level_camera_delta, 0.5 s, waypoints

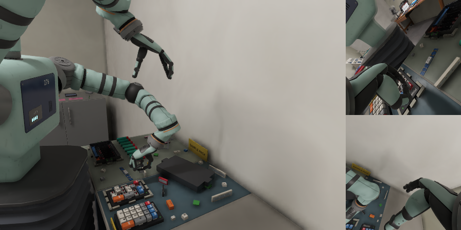R -59 72 613, 0 100 0, 99 0 12, 81, tips 13 -10 103, 18 89 104, 3 90 105. L -108 433 674, 0 100 1, 95 -1 31, 5, tips 15 -26 90, 15 -50 91, 6 -37 55. Base. Camera 1297, 1 30 95, 100 -2 0

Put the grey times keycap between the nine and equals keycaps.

R500500500500500500500 L483523445499478499495t500497498i501503499m500500500
